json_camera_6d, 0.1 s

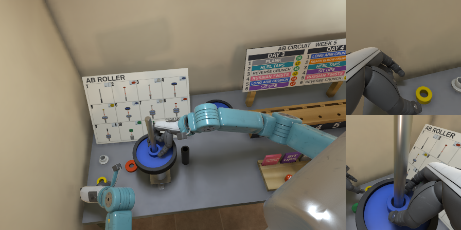R -60 112 798, -40 83 39, -67 -56 49, 23, tips 14 20 124, 15 71 125, 6 45 63. L -271 257 859, -8 6 100, 98 -19 9, 41, tips 15 -9 124, 15 -85 126, 6 -43 74. Base. Camera 1683, -5 -63 -78
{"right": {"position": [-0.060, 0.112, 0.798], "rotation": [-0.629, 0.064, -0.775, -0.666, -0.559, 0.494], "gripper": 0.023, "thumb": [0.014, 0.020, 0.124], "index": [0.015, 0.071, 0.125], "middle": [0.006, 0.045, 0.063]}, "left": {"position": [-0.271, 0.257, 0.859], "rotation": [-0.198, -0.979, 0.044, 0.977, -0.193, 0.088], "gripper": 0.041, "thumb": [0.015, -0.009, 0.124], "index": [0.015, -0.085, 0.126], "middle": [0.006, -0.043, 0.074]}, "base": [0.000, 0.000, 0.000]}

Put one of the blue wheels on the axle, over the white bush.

{"right": {"position": [-0.058, 0.122, 0.811], "rotation": [-0.630, 0.065, -0.774, -0.665, -0.559, 0.495], "gripper": 0.008, "thumb": [0.017, 0.047, 0.117], "index": [0.019, 0.045, 0.116], "middle": [0.006, 0.045, 0.063]}, "left": {"position": [-0.271, 0.257, 0.859], "rotation": [-0.197, -0.979, 0.044, 0.977, -0.193, 0.088], "gripper": 0.041, "thumb": [0.015, -0.008, 0.124], "index": [0.015, -0.085, 0.126], "middle": [0.006, -0.043, 0.073]}, "base": [0.000, 0.000, 0.000]}
